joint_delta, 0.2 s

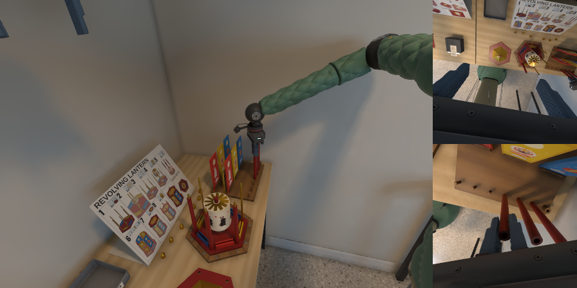R joints 75 90 -100 109 81 -66 -12, 549 -666 183, 0 0 -100, 53 -85 0, 15. L joints 120 20 -94 89 -62 97 -110, 738 -65 746, 0 0 -100, 0 -100 0, 110. Torso joints 869. Base. Camera 350 162 710, 39 -79 -48, -92 -39 -9

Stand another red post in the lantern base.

R511511522515509469499486 L500501500501500500500500 B500500500
